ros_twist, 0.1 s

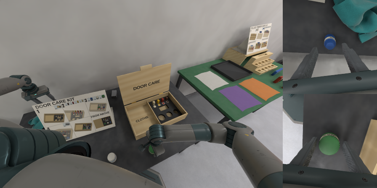R 313 29 30, 0 -1 -100, 70 71 -1, 69. L 297 881 111, 8 12 -99, -84 54 0, 66. Base. Head 22 48. Camera 126 34 753, 62 25 -74, 38 -93 0

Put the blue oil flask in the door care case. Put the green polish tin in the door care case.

right_twist: {linear: {x: 0.000, y: 0.000, z: 0.000}, angular: {x: 0.00, y: 0.00, z: 0.00}}
right_gripper: {position: 0.069}
left_twist: {linear: {x: 0.018, y: 0.023, z: -0.078}, angular: {x: -0.05, y: 0.10, z: 0.00}}
left_gripper: {position: 0.061}
cmd_vel: {linear: {x: 0.000, y: 0.000}, angular: {z: 0.00}}
head: {pan: 0.00, tilt: 0.00}
